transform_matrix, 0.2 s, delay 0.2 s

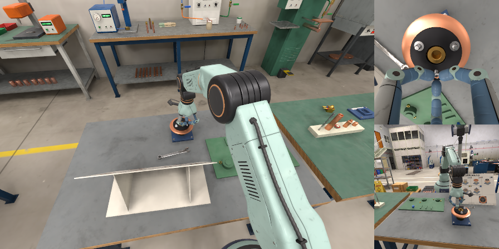R 609 90 957, 0 0 -100, 48 -88 0, 10, tips 0 -13 133, 11 7 132, -12 6 132. Base. Camera 49 195 1551, 67 -13 -73, -18 -98 0
matrix: 0.876 0.482 0.005 0.609 0.482 -0.876 -0.001 0.090 0.004 0.003 -1.000 0.957; gripper: 0.010; thumb: 0.000 -0.013 0.133; index: 0.011 0.007 0.132; middle: -0.012 0.006 0.132
base: 0.000 0.000 0.000

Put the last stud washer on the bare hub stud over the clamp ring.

matrix: 0.876 0.482 0.005 0.609 0.482 -0.876 -0.001 0.090 0.004 0.003 -1.000 0.952; gripper: 0.000; thumb: 0.000 -0.009 0.130; index: 0.007 0.004 0.129; middle: -0.007 0.005 0.130
